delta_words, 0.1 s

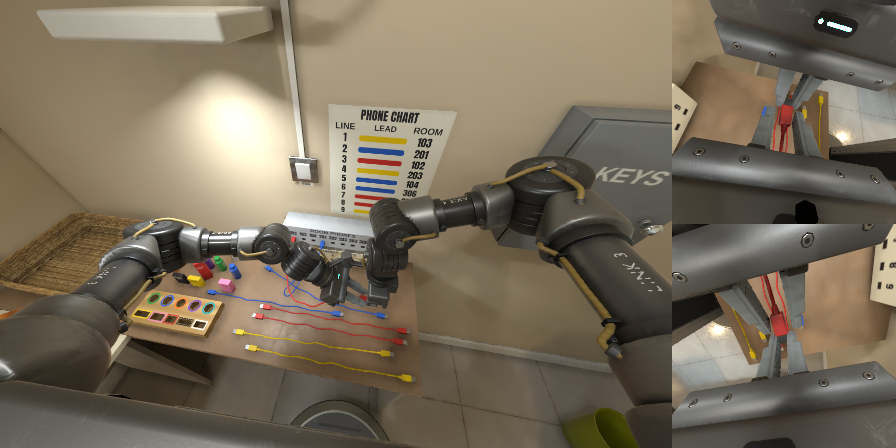R 104 585 282, 0 100 0, 17 0 99, 10. L 72 585 289, 76 64 -13, -17 0 -99, 25. Base. Camera 1571, 0 72 70, 100 0 0

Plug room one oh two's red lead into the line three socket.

R right 0 close 10 L right 1 up 1 tipaway 0 close 25 B500500500
